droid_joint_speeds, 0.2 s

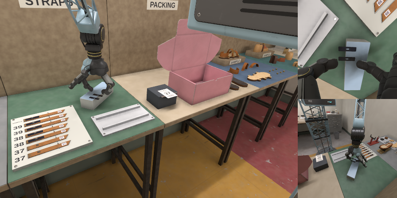R joints -36 83 -42 87 -101 -41 105, 768 84 75, 6 -1 -100, 85 52 5, 47, tips 0 -36 158, 30 124 157, 0 34 160, -30 125 157. Torso joints 786. Base. Camera 12 442 496, 64 -60 -49, -66 -75 5

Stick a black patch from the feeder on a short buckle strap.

[0.02, 0.07, 0.03, -0.04, 0.04, 0.04, -0.01, 0.69, 0.000, 0.000, 0.000, 0.000, 0.000, 0.000, 0.000, 0.000, 0.000, 0.000, 0.000, 0.000, 0.000, 0.000, 0.000, 0.00]
